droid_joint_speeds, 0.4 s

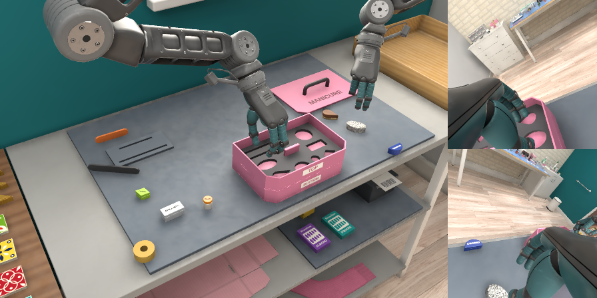R joints -23 63 -58 131 47 -51 -79, 0 -161 874, 0 0 -100, -65 76 0, 41, tips 15 18 124, 24 74 125, 6 74 125, -10 40 66. L joints 12 59 -96 131 48 -68 -91, -31 178 883, -2 1 -100, 97 23 -2, 34, tips 15 -23 124, 24 -71 126, 7 -72 125, -10 -40 66. Torso joints 532. Base. Camera -688 683 1560, 66 -40 -64, -52 -86 0

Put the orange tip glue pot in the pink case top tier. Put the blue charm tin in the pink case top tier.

[0.12, -0.20, -0.43, -0.13, -0.34, -0.56, -0.61, 0.63, 0.000, 0.007, 0.000, -0.001, -0.001, -0.002, 0.000, -0.004, 0.000, 0.000, 0.000, -0.003, -0.08, 0.78, 0.02, -0.02, 0.29, 0.75, -0.44, 0.65, 0.000, 0.000, 0.000, 0.000, 0.000, 0.000, 0.000, 0.000, 0.000, 0.000, 0.000, 0.000, 0.000, 0.000, 0.000, 0.000]
